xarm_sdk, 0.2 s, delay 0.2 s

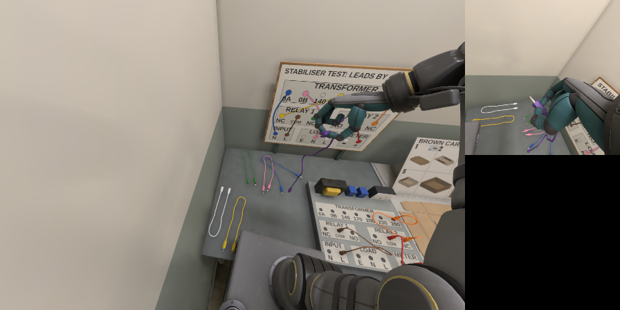R 312 48 529, -26 22 -94, 65 76 0, 2, tips 17 28 91, 15 47 92, 5 38 53. Base. Camera 13 179 765, 62 17 -77, 26 -97 0
arm.set_servo_cartesian([312.3, 48.2, 528.6, -179.9, -19.7, 139.3])
arm.set_gripper_position(24)
arm.move_thumb(16.5, 27.6, 90.6)
arm.move_index(15.4, 47.1, 91.8)
arm.move_middle(5.5, 37.9, 52.8)
base.move(0.0, 0.0, 0.0)

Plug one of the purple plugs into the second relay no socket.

arm.set_servo_cartesian([313.8, 47.5, 528.5, -179.9, -19.7, 139.3])
arm.set_gripper_position(0)
arm.move_thumb(16.8, 33.1, 88.4)
arm.move_index(16.1, 42.2, 88.9)
base.move(0.1, 0.0, 0.0)
